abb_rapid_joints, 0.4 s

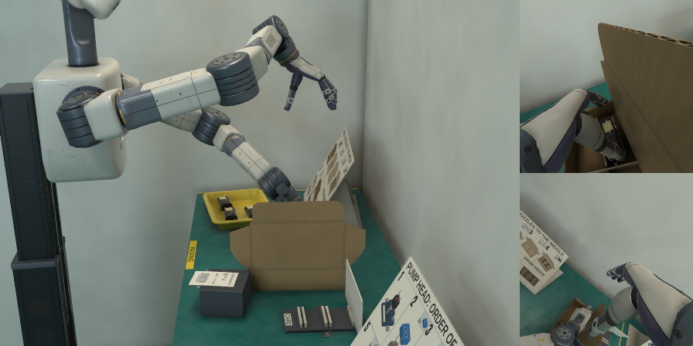R joints 105 13 -85 81 -111 87 -112, 625 23 472, 0 0 -100, 100 0 0, 96, tips 15 -12 123, 21 106 124, 4 106 125, -13 107 122, -28 104 102. L joints 64 11 -96 70 32 -36 87, 625 -98 96, 0 -41 -91, -99 13 -5, 93, tips 15 7 125, 23 -101 126, 6 -101 126, -10 -41 65, -22 -40 59. Torso joints 816. Base. Camera 267 -1666 846, 12 94 -31, 99 -14 -2
T_ROB_R: MoveAbsJ [105.1,12.7,-85.1,80.9,-111.2,86.5,-112.0], vmax, fine, tool0;
T_ROB_R: g_MoveTo 96.0;
T_ROB_R: Set_thumb [15.0,-12.0,123.1];
T_ROB_R: Set_index [21.1,105.6,124.2];
T_ROB_R: Set_middle [4.0,106.3,125.3];
T_ROB_R: Set_ring [-12.5,106.7,121.6];
T_ROB_R: Set_little [-28.1,104.4,102.2];
T_ROB_L: MoveAbsJ [64.1,11.1,-95.6,70.0,32.0,-35.8,87.2], vmax, fine, tool0;
T_ROB_L: g_MoveTo 92.9;
T_ROB_L: Set_thumb [14.7,7.1,124.5];
T_ROB_L: Set_index [23.4,-100.8,125.7];
T_ROB_L: Set_middle [6.2,-100.8,125.6];
T_ROB_L: Set_ring [-10.1,-41.0,64.9];
T_ROB_L: Set_little [-21.9,-39.8,58.8];
Set_torso [815.7];
Set_base [0.0,0.0,0.0];

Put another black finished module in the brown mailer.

T_ROB_R: MoveAbsJ [105.2,12.6,-85.0,80.7,-111.1,86.6,-112.1], vmax, fine, tool0;
T_ROB_R: Set_thumb [14.9,-12.0,123.1];
T_ROB_L: MoveAbsJ [69.8,20.4,-96.7,75.0,66.3,-34.1,53.0], vmax, fine, tool0;
T_ROB_L: g_MoveTo 96.0;
T_ROB_L: Set_thumb [14.8,11.1,123.5];
T_ROB_L: Set_index [23.4,-104.8,124.7];
T_ROB_L: Set_middle [6.3,-104.8,125.6];
T_ROB_L: Set_ring [-10.0,-40.0,65.9];
T_ROB_L: Set_little [-20.9,-38.8,59.8];
Set_torso [814.3];
Set_base [0.0,0.1,0.0];
